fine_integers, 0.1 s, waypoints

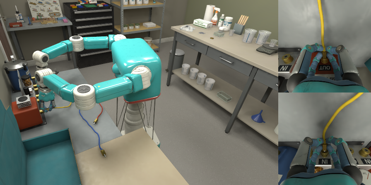R 621 -73 49, 16 4 -99, 50 86 12, 14, tips 0 -11 121, 11 0 122, 0 16 121, -16 0 121. L 571 167 50, 13 4 -99, -85 52 -9, 13, tips 0 10 122, 12 0 121, 0 -16 121, -15 0 121. Base. Camera 336 1087 768, -26 -77 -58, -96 29 5
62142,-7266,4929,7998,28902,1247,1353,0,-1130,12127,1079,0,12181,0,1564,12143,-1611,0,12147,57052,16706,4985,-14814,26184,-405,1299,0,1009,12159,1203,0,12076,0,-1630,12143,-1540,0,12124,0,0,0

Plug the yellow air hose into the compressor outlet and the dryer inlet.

63536,-6958,5004,8002,28808,1333,0,0,1755,9663,-2888,0,8017,0,-2349,8466,2366,0,8395,57974,16976,5051,-14684,26144,-500,0,0,-1989,9601,-2576,0,8306,0,2351,8415,2334,0,8483,59,2,-1
